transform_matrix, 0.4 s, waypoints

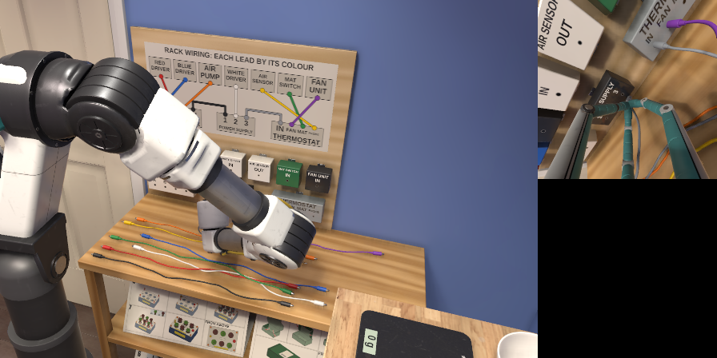R 641 -244 835, 87 -3 -50, -50 2 -87, 0, tips 0 1 199, 5 4 201, -5 5 201. Base. Camera -521 -507 1629, 86 12 -50, 17 -99 4
matrix: -0.034 -0.496 0.868 0.641 -0.999 0.015 -0.030 -0.244 0.002 -0.868 -0.496 0.835; gripper: 0.000; thumb: 0.000 0.001 0.199; index: 0.005 0.004 0.201; middle: -0.005 0.005 0.201
base: 0.000 0.000 0.000

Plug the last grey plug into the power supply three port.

matrix: -0.021 -0.495 0.868 0.643 -1.000 0.007 -0.020 -0.244 0.004 -0.869 -0.495 0.835; gripper: 0.061; thumb: 0.000 0.030 0.183; index: -0.035 -0.020 0.176; middle: 0.036 -0.020 0.175
